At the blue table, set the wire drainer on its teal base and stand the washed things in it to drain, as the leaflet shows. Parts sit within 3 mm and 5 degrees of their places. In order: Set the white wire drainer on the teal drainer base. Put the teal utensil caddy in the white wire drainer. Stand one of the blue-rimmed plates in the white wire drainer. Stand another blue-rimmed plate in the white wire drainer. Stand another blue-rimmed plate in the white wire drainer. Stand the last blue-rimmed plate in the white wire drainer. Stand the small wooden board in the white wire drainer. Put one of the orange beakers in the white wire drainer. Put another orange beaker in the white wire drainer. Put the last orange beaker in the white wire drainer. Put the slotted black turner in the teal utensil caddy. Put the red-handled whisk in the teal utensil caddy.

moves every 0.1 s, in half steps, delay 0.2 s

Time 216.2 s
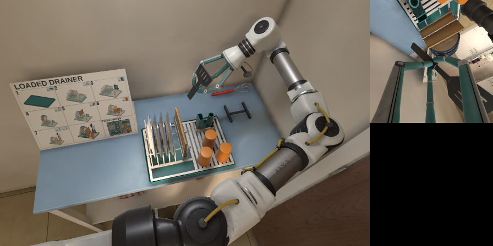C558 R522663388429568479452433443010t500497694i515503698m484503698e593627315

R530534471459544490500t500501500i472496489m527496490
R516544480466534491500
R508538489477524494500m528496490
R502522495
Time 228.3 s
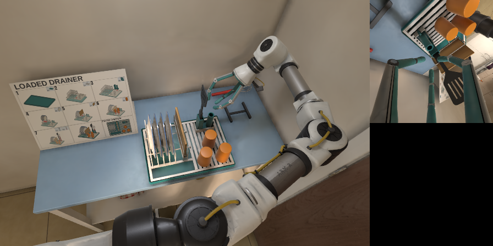C558 R542687393446582482442449437038t500475699i522513700m478513699e591628318

R546518577555440468500
R545524576556440470500
R545526576556438470500
R544530574556438470500
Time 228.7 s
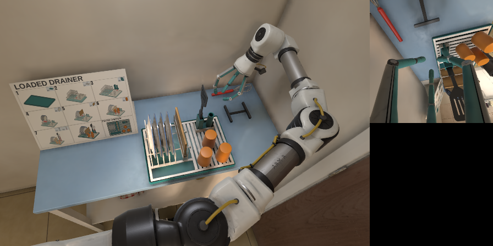C558 R551690408466594495464482408038t500475699i522513700m478513699e587625322

R543534572556438470500
R544538569555442471500
R544546569549448474500
R545554571539460479500
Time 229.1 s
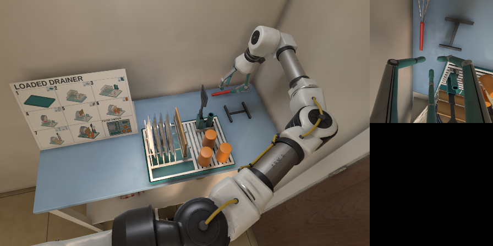C558 R560696422480597516500516401038t500475699i522513700m478513699e588627321

R539564565525474487500
R531572554
R519570535
R511562517504500498500
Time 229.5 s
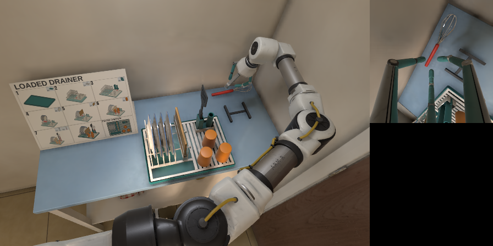C558 R567706435485594532524534409038t500475699i522513700m478513699e586631324

R505540504
hold
hold
hold
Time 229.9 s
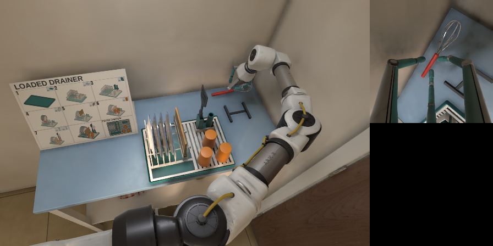C558 R570716439485593533525536410038t500475699i522513700m478513699e583635326

hold
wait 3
R495494496
hold
hold
